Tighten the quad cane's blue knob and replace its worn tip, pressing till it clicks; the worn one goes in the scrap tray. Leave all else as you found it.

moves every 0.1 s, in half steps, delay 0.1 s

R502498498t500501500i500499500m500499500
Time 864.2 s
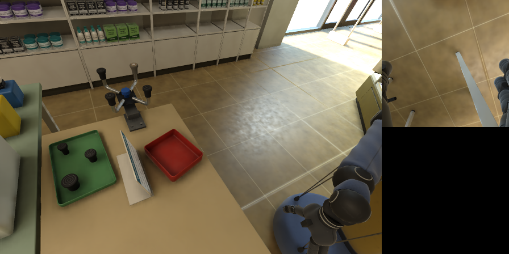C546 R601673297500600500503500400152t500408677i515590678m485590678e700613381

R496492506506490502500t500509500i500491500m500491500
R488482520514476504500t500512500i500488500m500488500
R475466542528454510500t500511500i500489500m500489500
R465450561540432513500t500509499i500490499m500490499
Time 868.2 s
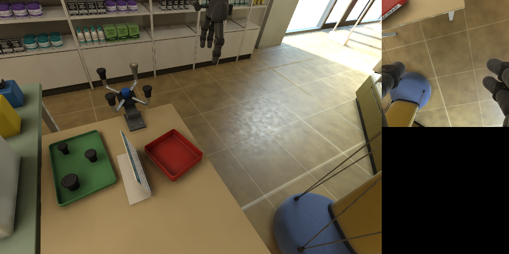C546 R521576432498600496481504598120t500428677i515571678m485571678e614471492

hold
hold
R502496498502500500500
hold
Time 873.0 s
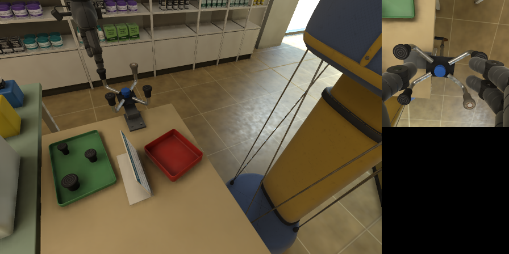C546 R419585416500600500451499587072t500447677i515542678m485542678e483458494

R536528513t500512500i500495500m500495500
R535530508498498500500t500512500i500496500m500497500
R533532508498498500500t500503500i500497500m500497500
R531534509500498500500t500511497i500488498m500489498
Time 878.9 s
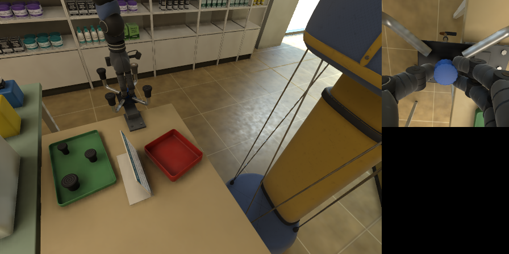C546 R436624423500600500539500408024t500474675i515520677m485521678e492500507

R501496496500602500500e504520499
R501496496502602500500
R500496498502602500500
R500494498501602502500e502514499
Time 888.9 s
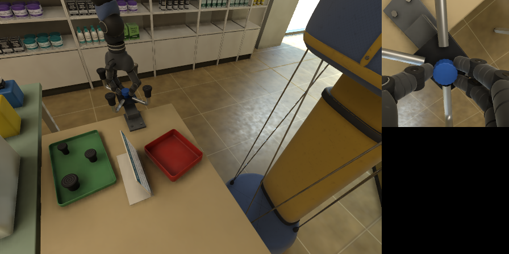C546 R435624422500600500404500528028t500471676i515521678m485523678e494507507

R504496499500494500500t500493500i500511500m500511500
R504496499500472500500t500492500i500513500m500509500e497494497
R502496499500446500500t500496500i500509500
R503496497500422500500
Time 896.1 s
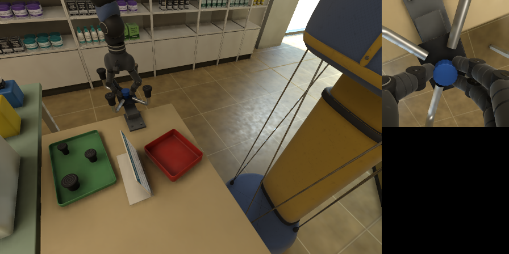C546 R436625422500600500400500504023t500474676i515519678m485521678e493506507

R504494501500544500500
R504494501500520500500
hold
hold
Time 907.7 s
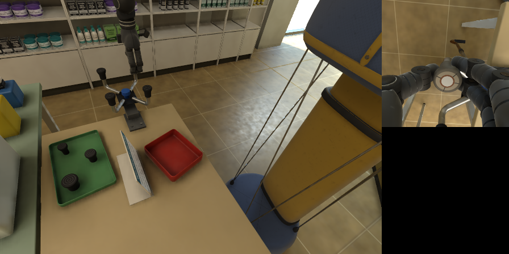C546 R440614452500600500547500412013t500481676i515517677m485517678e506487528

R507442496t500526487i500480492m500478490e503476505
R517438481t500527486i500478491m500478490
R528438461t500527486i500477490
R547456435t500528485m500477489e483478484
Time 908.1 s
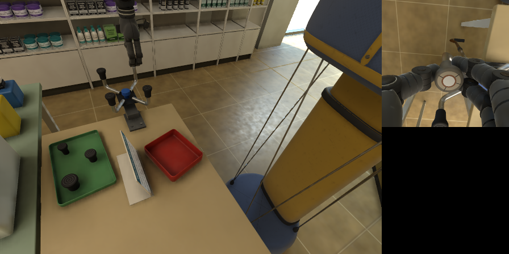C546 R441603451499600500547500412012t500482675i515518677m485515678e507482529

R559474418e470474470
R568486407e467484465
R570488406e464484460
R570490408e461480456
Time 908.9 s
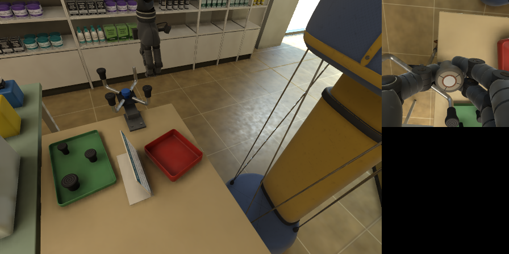C546 R465596419499600500547501412012t500482675i515518677m485515677e494475514

R568518407e451490422
R567522409e454500419
R567528411e460520420
R566534413e462536419
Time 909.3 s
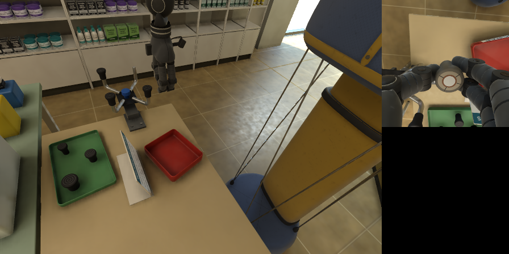C546 R480600398500600501547501412012t500482675i515518677m485515677e483474496

R566538415e464536419
R564540415
R563540417t500527486i500476489
R560536422
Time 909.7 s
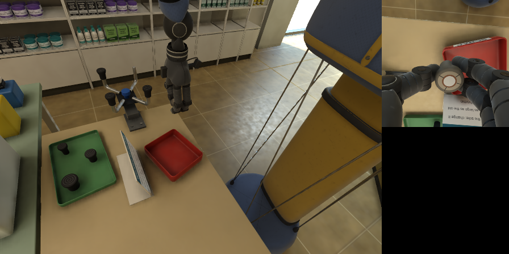C546 R493608380500600501547501412012t500482675i515518677m485515677e475481477

R554532431e483538424
R539522448e489524444
R526514467
R514504485
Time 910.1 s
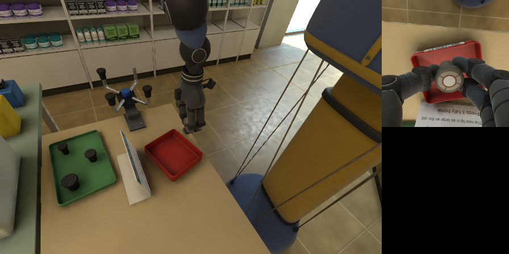C546 R504615366500600501547501412012t500482675i515518677m485515677e471488459

R505500495
hold
hold
R492506492
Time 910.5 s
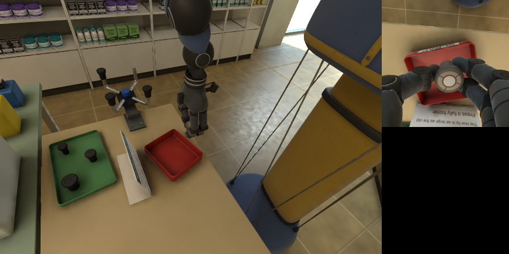C546 R505616365500600500547500412012t500482675i515518677m485515677e470490457

R479516485
R459532476
R445544470
R445554470
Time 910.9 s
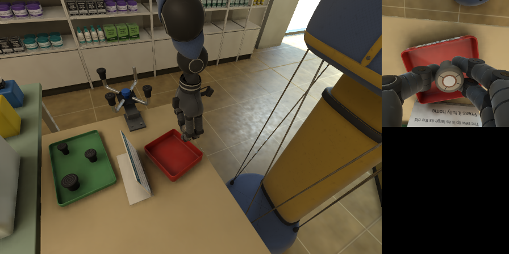C546 R500620362500600500547500412012t500482675i515518677m485515677e470492455

R459558476e502534482
R477560486e503534486
R491558494e506538493
R502550499e507536498
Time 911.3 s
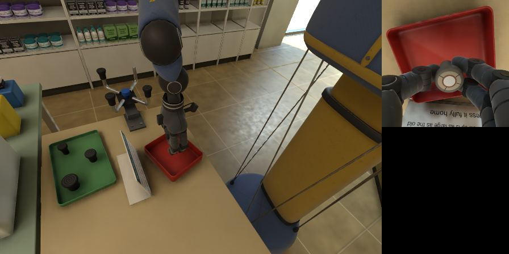C546 R490633357501600501547500412012t500482675i515518677m485515677e471499451

R504538499t500521491i500481492m500483493e506528501
R502526499t500507497i500493498m500494498e504518501
R502520499t500499500i500501500m500501500
R502510499t500498500i500502500m500502500
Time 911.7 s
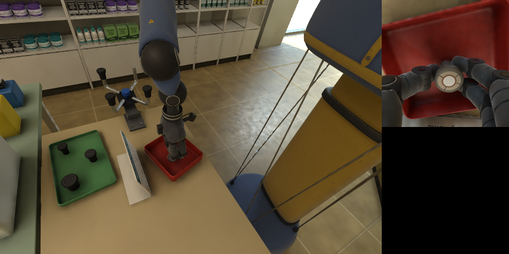C546 R490641357501600500547500412012t500482675i515518677m485516677e471504449

Rt500498500i500503500m500503500
Rt500497500i500504500m500504500
Rt500487500i500513500m500516500
Rt500485500i500515500m500519500
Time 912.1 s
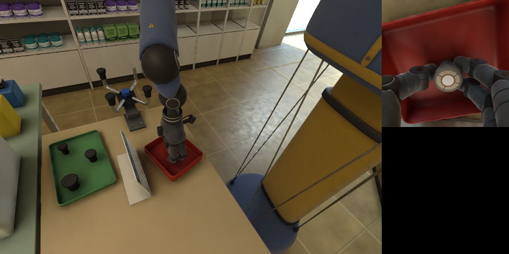C546 R490643357500600500547500412019t500478676i515521678m485519678e472505449

Rt500489500i500511500m500513500
R502496499
R502484499t500499501i500501500
R502464499
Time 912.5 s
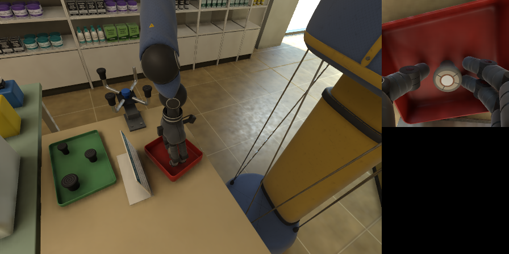C546 R490643357500600500547500412047t500465676i515535678m485535678e472505449

R499434498
R494406499e491438512
R474398496
R448404494
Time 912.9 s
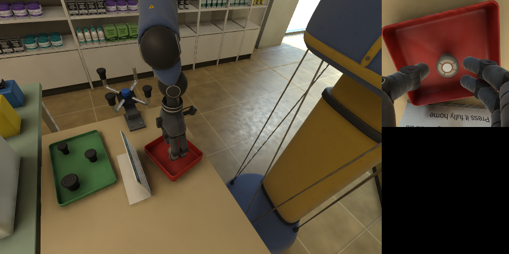C546 R490631357500600500547500412048t500464677i515535678m485535678e470498451

R428416491
R416422488
R408434488e497452503
R402446489e497458495
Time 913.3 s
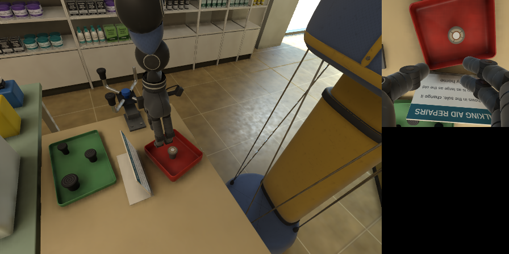C546 R479615356500600500547500412048t500464677i515535678m485535678e469485454

R396460487e497470487
R396476487e496486481
R392492486e497496470
R392510488e496508466
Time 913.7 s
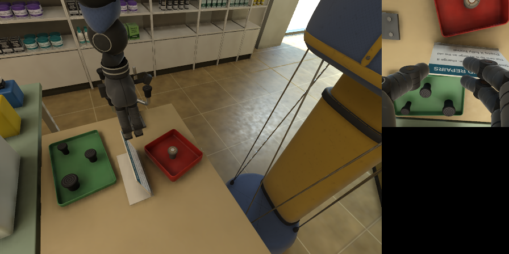C546 R457606353501600500547500412048t500464677i515535678m485535678e469478451

R398528488e496518456
R410556490e497536452
R422560491
R440574492
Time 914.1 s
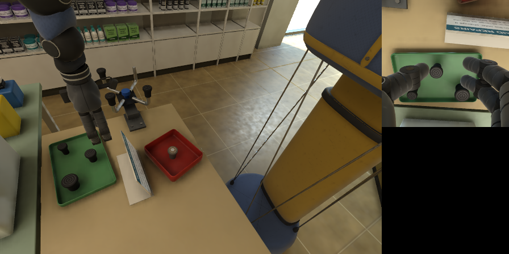C546 R432611350501600500547499412048t500464677i515535678m485535678e468481443

R458560494
R474540496
R490520498
hold
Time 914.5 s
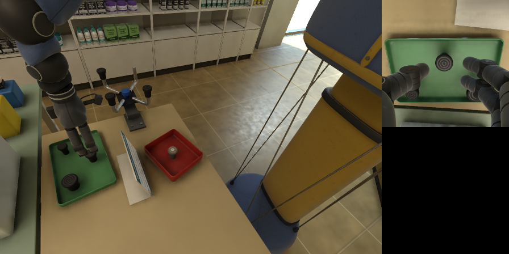C546 R422624349501600500547500412048t500464677i515535678m485535678e468489435

R502498500
hold
R502498499
R500508498
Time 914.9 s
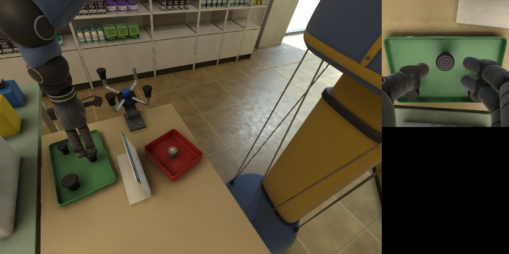C546 R421624349500600500547500412048t500464677i515535678m485535678e468490435

R496522499500502502500
R496536501
R498546501
R500552500
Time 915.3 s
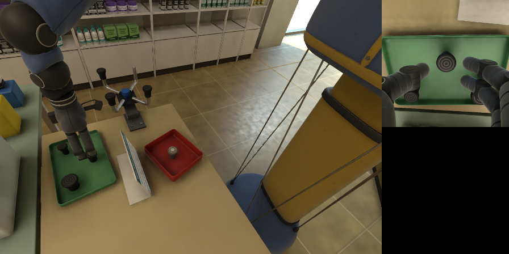C546 R420629349500600500547500412048t500464677i515535678m485535678e468493434

R502552499t500502500i500499500m500499500
R504544499t500506500i500495500m500495500e505530481
R504530499
R504514501t500505500m500495500
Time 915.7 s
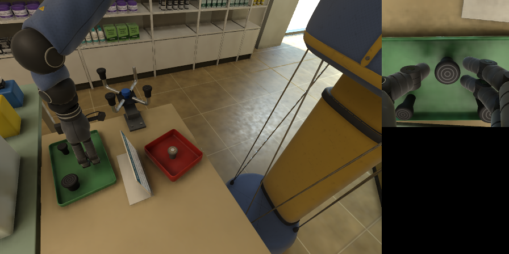C546 R420640349500600500547500411045t500466677i515534678m485534678e469499431

R502504499t500505500i500496500m500495500
Rt500505500i500496500m500495500
Rt500505500i500496500m500496500
Rt500505500i500496500m500496500
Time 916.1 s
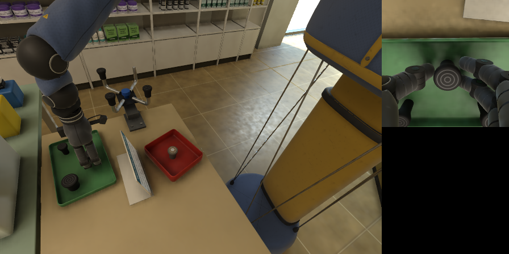C546 R420642349500600500547500411032t500473677i515528678m485527678e470501430

Rt500505500i500496500m500496500
Rt500505500i500496500m500496500
Rt500505500i500496500m500496500
Rt500505500i500496500m500496500
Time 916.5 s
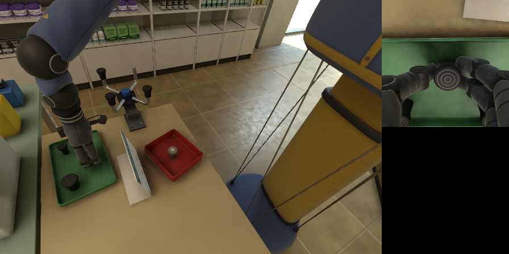C546 R420642349499600500547500411022t500479677i515524678m485523678e470501430

Rt500501500i500496500m500496500
Ri500501500m500495500
Rt500507498i500496499m500497499
Rt500515494i500491497m500492497
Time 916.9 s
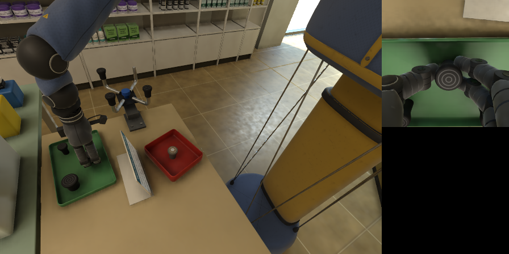C546 R420642349499600500547500411018t500480677i515522678m485520678e470501430

Rt500518492i500488496m500490496
Rt500513494i500490496m500490496
R502484500t500513495i500489496m500489496
R502466500
